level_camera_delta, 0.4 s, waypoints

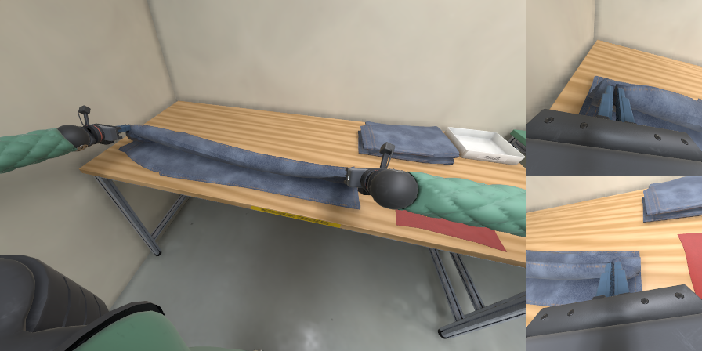R 289 420 481, 4 51 86, 100 1 -4, 4. L -586 423 766, 24 32 92, 97 0 -25, 8. Base. Head 20 42. Camera 1338, 0 67 74, 100 0 0

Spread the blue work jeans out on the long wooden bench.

R496530468495501499498 L490530476494500502501 B500500500
